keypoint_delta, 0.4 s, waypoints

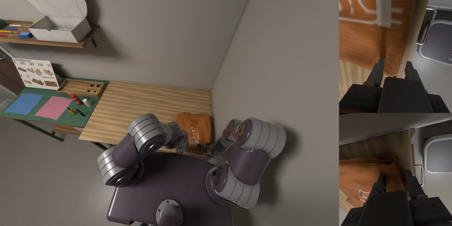R 281 955 270, 0 95 31, -15 31 -94, 50. L 76 956 297, 3 95 30, -15 30 -94, 49. Base. Camera 1827, 0 85 53, 100 0 0

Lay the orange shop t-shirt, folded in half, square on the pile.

R498472495500510492495502458 L499471495496503458501510494 B500500500
